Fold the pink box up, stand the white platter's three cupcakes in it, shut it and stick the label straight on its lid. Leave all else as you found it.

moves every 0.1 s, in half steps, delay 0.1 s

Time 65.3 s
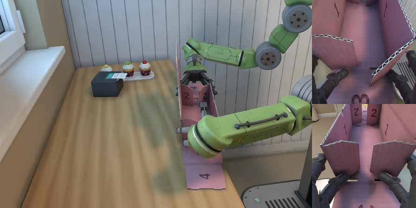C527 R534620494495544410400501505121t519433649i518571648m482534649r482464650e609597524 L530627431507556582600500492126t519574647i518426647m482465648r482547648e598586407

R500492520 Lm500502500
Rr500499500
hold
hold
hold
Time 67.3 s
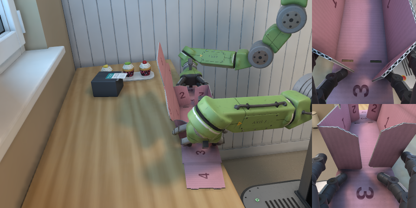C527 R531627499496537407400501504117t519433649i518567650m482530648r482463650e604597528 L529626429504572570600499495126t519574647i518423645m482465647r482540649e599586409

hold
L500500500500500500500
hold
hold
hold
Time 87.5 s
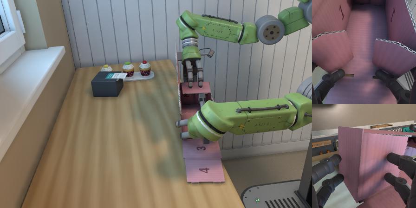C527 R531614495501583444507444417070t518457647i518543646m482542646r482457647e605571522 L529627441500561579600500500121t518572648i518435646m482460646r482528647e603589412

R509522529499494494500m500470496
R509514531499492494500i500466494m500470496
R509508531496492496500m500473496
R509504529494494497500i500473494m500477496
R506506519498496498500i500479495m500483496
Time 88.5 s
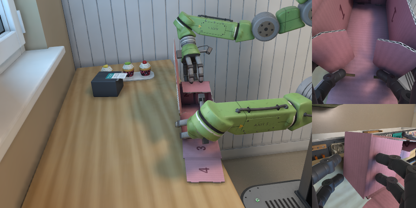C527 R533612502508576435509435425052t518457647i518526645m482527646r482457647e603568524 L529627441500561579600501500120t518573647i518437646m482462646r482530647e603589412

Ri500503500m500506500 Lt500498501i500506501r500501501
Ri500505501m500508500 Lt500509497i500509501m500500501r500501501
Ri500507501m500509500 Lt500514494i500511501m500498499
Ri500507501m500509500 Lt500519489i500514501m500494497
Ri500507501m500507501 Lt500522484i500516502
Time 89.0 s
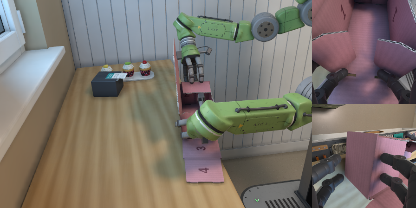C527 R533613502508577436509436424061t518457647i518534646m482535646r482457647e603569524 L529627441500561579600501500126t518581644i518439646m482465648r482531648e603589412

Ri500506501m500505501 Lt500516488i500517502m500493497
Ri500505501 Lt500501500i500517502m500490498
Ri500504500 Lt500491507i500517501m500489499
Ri500502500
hold
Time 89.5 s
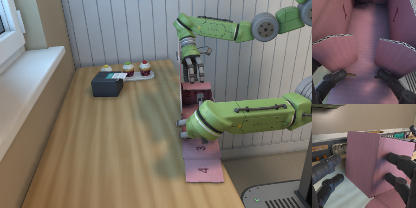C527 R533613502508577436509436424069t518457647i518543647m482543646r482457647e603569524 L529627441500561579600500500126t518594636i518443647m482463644r482531648e603589412

Rm500501500
hold
hold
hold
L506512501508502501500
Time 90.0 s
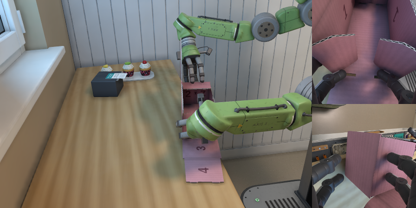C527 R533613502508577436509436424070t518457647i518543647m482543646r482457647e603569524 L529627441500561579600500500126t518591638i518443646m482463644r482531648e603589412

L506512501514502499500
R504508498504502500500m500500501 L506512501
R506514497508506501500 Lt500498502i500501500m500502503
R507518489514508501500 L506510503502500502500m500507503
R504518480518508502500i500499500m500499500 Lt500496502i500502500
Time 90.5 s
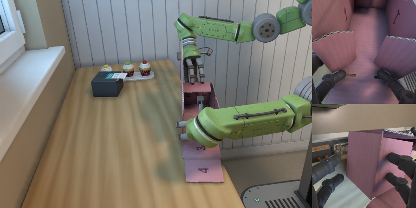C527 R534615502507578438508438422070t518457647i518544647m482544647r482457647e604570524 L529627441501556583600499499126t518591638i518443647m482463644r482530648e602589411

R504520474520508502500 Lt500495503i500505501m500506503
R502520476518510502500i500498500m500498500 Lt500496501i500509501m500501502
R503516486512508501500m500499500 Lt501500500i500513501m500494502
Ri500497500
Lt500502499i500504500m500490499
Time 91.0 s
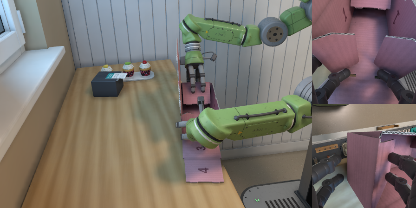C527 R534619497502586450502450414071t518457647i518544647m482543647r482457647e609573521 L529627440501556583600500499126t518587640i518441646m482469647r482531648e602589411

Lt499500501i500506501
R500502500502500500500t500503500i500499500r500503500 L506512503t499498502i500509501
R500502500506502501500t500505500m500500499r500505500 L506510503496500502500t499496503i500513501m500488499
R502504498510502501500i500500501 L506510505494500501500t499496502i500515501m500486499
R502506498512504499500t500505500i500499500r500505500 L504510504492500501500t500501499i500517502m500484500
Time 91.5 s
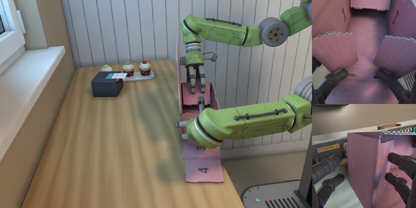C527 R534619497501587451502451413068t518460647i518544646m482543647r482459647e610573521 L529627441501556583600499499126t518590639i518440646m482465646r482530648e602589411

R502506498512504499500t500505500i500499500r500505500 L504512504492500501500
R500506498512504499500t500505500i500499500m500500501r500505500 Lt502501500i500504501m500500502
R500506498512502501500t500505500i500501500r500505500 Lt502499501i500506501m500501503
R502506498512502499500t500505500i500500501r500505500 L506512503498500502500t503498501i500509501m500504503
R502506498512504499500t500505500i500499500r500505500 Lt502496503i500512501m500502503
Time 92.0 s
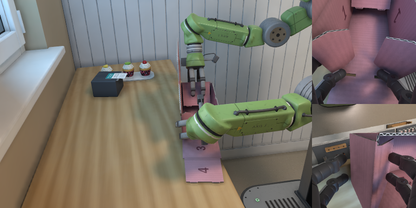C527 R534621497500592461499461408062t518467647i518546646m482545647r482466647e610573520 L529627441501559581600499499126t518593638i518440646m482463647r482530648e602589412

R502506498512504499500t500505500i500499500m500500499r500505500 Lt501495503i500514501m500500501
R502506498512504501500t500505500i500500499m500500499r500505500 Lt499495503i500515501m500498500
R502506498514504501500t500505500i500501500m500500499r500505500
R502506498514504499500t500505500m500500501r500505500
R502506498512504499500t500505500r500505500
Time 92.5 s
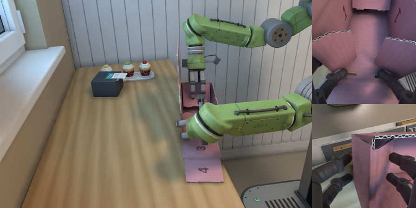C527 R535622496499596471496471404056t518474647i518547646m482546646r482473647e611574519 L529627441500559580600500500126t519589640i518442646m482465648r482531648e602589412

R500506498512504499500t500505500m500499501r500505500
R500506498512502499500t500505500m500499500r500505500
R502506500510502499500t500505500m500500499r500505500
R502504500504502500500t500501500m500500499r500505500
R502502500496502502500m500500501r500505500
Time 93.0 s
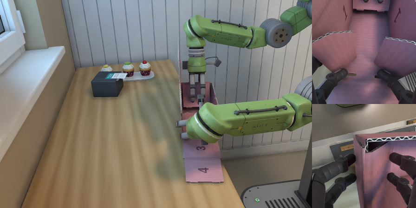C527 R535624496499598481493481402050t518481647i518547646m482547646r482480647e611573518 L529627441500560580600500500126t519589640i518442646m482465648r482531648e602589412

R502500502492500501500m500500501r500506500
R502500502492500501500t500513495i500483499m500482499r500515494
R500500502492500501500t500523489i500464493m500463493r500530484 Lt499502499i500503500m500496498
R500500502490500501500t500530483i500452486m500451485r500540473 Li500504501m500493498
R498496498490500501500t500526485i500466489m500466489r500537476 Li500506501m500493497
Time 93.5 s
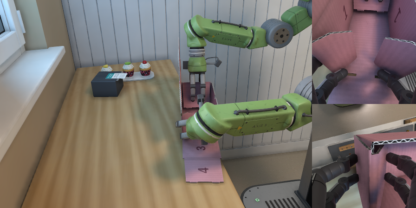C527 R535624497498597477492477403032t518487645i518535646m482535646r482487645e612574519 L528627441500560580600500500126t518589640i518442646m482465647r482531648e602589412

R499496492490500501500t500526487i500473490m500472490r500536478 Lt499499501i500510502m500491498
R499496490490500501500i500480493m500479492r500534479 Li500514502m500490500
R499496488490500501500t500520490i500481493m500480492r500530481 Lt501498501i500517502
R499496488492500501500
L507512509
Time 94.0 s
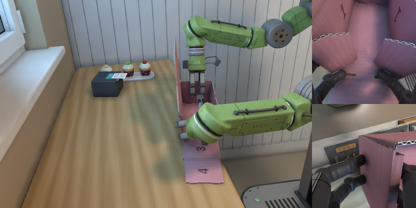C527 R535624499498595470492470405004t518497642i518517642m482518642r482496642e613574519 L529627440501560580600499499126t517592638i518440646m482463644r482530647e602589412

R497496488 Lt501497502i500505501m500500503
Lt500496502i500508501m500504503
Lt500496503i500511501m500507503
Lt500495503i500515501m500504502
R499498488504500500500 Lt500494504i500517502m500500502
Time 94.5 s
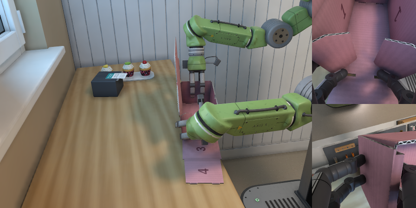C527 R535624498498595469492469405004t518497642i518517643m482517643r482496642e612574519 L529627440500560580600500500126t518588640i518440646m482465647r482531647e602589412

R499500486512500501500 Lt500493504i500517501m500497501
R499502486516500501500
R497504486516500499500
R497504486516500499500
R497504486516500499500
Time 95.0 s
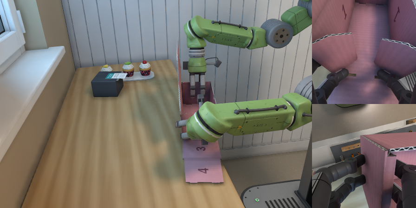C527 R535625498499598482492482402003t518497643i518516642m482517642r482497642e611574518 L529627440500561580600500500126t518584642i518442646m482466648r482531648e602589412

R499504488516500499500
R499504488516500499500
R499504488510500501500
Rt500520486i500482492m500482492
hold
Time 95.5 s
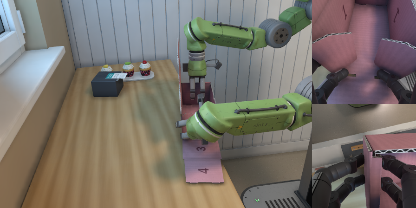C527 R535626498500600495492495400003t518496643i518516642m482516642r482496643e610573517 L529627440500561580600500500126t518584643i518442646m482466648r482530648e602589412

hold
R499508494
R500512496 L507510507504502500500
R500512496 L506500501516508499500
L503488490528512499500
Rt500519488m500480492 L499474470528512499500t500511493i500503501m500494498r500500501
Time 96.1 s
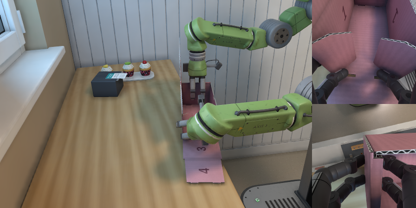C527 R535626499499600495492495400003t518497642i518516641m482517641r482497642e610574517 L529627440502558582600500498125t518583643i518442646m482466648r482530648e601589411

L497464449522510500500t500515489i500502501m500492497r500495499
L494460431514506501500m500493497r500493499
L497462429508502501500t500501499i500500501m500495499
L498476454t500494504i500499500m500500501r500496499
Lt500494505m500501502
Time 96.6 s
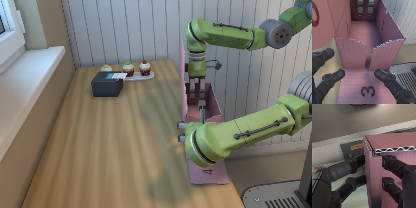C527 R535626498499600494492494400003t518497642i518517642m482518641r482499642e610574517 L528618427507543590600500492126t518597634i518446647m482460645r482525648e593581402

L500500500i500499499m500503501
Lm500502501
L504498496500500504500t500482508i500501500m500496501r500520500
L523498470493506528500t500475508i500507500m500495500
R502510500 L542498442485512553500t500474507i500512500m500496500
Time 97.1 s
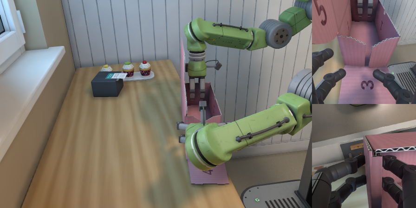C527 R535626498499600494492494400003t518497642i518517642m482518641r482499642e610574517 L528617424507543590600501492126t518588640i518444647m482461647r482526647e593580401

R496510500502496498500r500526482e488510497 L553498429480514566500t500481502i500511500
R488510499502490498500 L555498427479516570500t500484500i500504500
R478510500500486500500 L555500425481516571500t500484500i500503500
R474510502500484500500 L553500425482516569500t500490500i500501500m500501500r500499500
R472510501502482500500t500517489i500479491m500478491 L555500427480516568500t500491500i500514499m500513499r500487499
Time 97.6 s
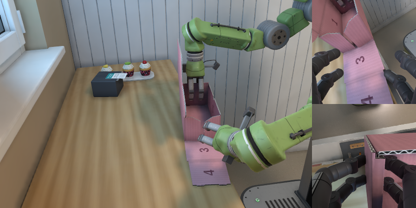C527 R532626498500600494498494400003t518498642i518518642m482518641r482499642e607575516 L540617407489555583583551477082t518553647i518455647m482457647r482543647e608582402

R470510499502480500500 L555502427479516570500t500498500i500501500m500499500r500500499
R470510499502478500500 L555506425479516570500t500496500m500498500r500502500
R470510499500478500500 L553518425482514567500t500497500
R472510497500480500500 L542552436489508549500
R474510498502482500500 L526588454499502528500i500499500
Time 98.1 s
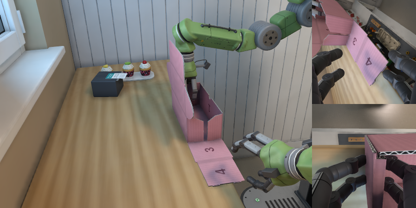C527 R524626497501600494516494401003t518499642i518518641m482518641r482499642e599574515 L554618387464554576535583457071t518545647i518458647m482458647r482542647e621584402

R476510496502484500500 L510600477507498513500m500499500
R480510496502486500500 L503598494509496507500
L499594506510496505500
R498510502500496500500 L499588508510496505500
R502510504 L499556506
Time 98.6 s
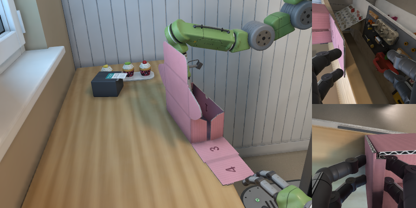C527 R519626496501600495528495404003t518499642i518518641m482518641r482499642e593574514 L557642381456543579521590462070t518543647i518457647m482457647r482542647e620593396

hold
hold
hold
hold
hold
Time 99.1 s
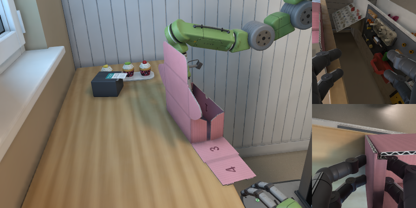C527 R519626496501600495529494404003t518499641i518518641m482518641r482499642e593574514 L557649381454541579521591465070t518543647i518457647m482457647r482542647e619594394

hold
L500498504
Rt500516490
hold
hold
L494498518
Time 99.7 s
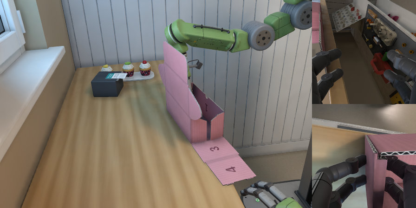C527 R519626496501600495529495404003t518499642i518518641m482518641r482499642e593574514 L557649381454541579521591464070t518543647i518457647m482457647r482542647e620594395

L489494533
L489482531
L494468518498500500500
L497460516494502497500
L496456520492504495500
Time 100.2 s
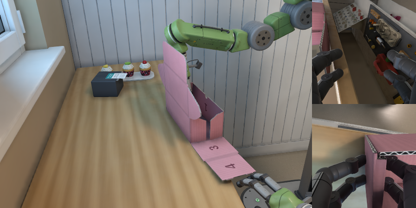C527 R518626496501600495529495404003t518499642i518518641m482518641r482498642e593574514 L555644386454541579521591464069t518543647i518459647m482457647r482542647e621594399

L494450522489506493500i500498500
L494446518487508493500
L492442519486510495500
L490440521488514495500
L487440527490516495500
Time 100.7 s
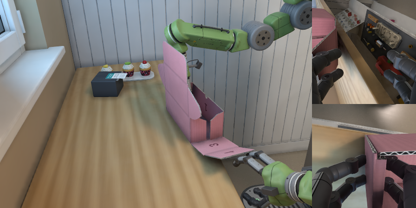C527 R518626497501600495529495404003t518499642i518518641m482518641r482499642e593574514 L553630391464553576523585452070t518543647i518457647m482457647r482542647e622592405

L485442531492516495500
L483448537496516498500
L478454540498518500500
L476460546500518500500
L475464550498518500500
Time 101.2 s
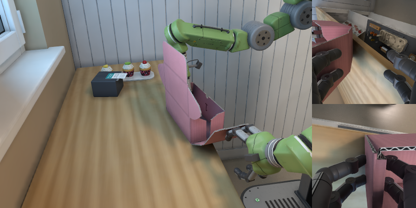C527 R518626497501600495529495404003t518499642i518518641m482518641r482499642e593574514 L549618400475558578517582445070t518543647i518457647m482457647r482542647e619586405

L477470554498518500500
L477472554498518500500
L475474556498516500500i500501500
L475478556496514500500
L477484558496512500500
